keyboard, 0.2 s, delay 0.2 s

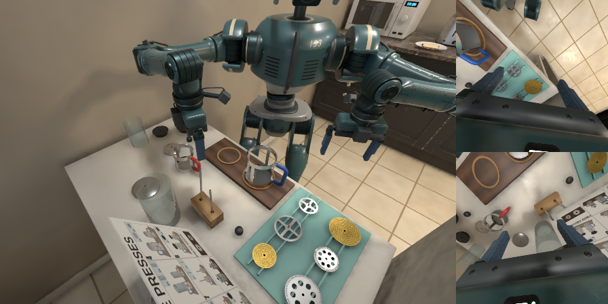R -91 372 432, 0 100 0, 38 0 -93, 98. L 344 422 444, 0 100 0, 98 0 -21, 110. Base. Camera 1424, 0 68 73, 100 0 0

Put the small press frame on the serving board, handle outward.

B -3 13 -6.1
